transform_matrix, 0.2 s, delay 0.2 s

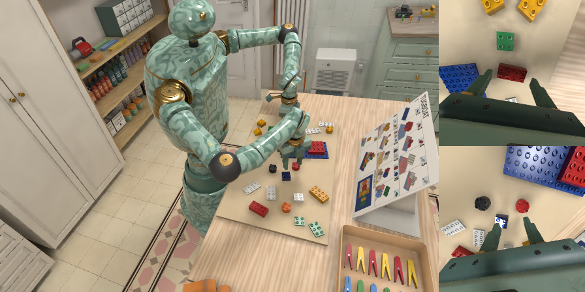R 486 -160 73, 1 0 -100, 77 64 1, 48. L 419 98 56, 0 -1 -100, 11 99 -1, 80. Base. Camera 559 -859 834, -34 65 -68, 93 36 -13
right matrix: -0.640 0.768 0.010 0.486 0.768 0.640 0.001 -0.160 -0.005 0.008 -1.000 0.073; gripper: 0.048
left matrix: -0.994 0.111 0.001 0.419 0.111 0.994 -0.006 0.098 -0.002 -0.006 -1.000 0.056; gripper: 0.080
base: 0.000 0.000 0.000

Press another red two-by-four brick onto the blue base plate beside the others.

right matrix: -0.827 0.563 0.005 0.446 0.563 0.827 -0.001 -0.258 -0.004 0.002 -1.000 0.071
left matrix: -0.994 0.111 0.002 0.419 0.111 0.994 -0.006 0.098 -0.003 -0.006 -1.000 0.056
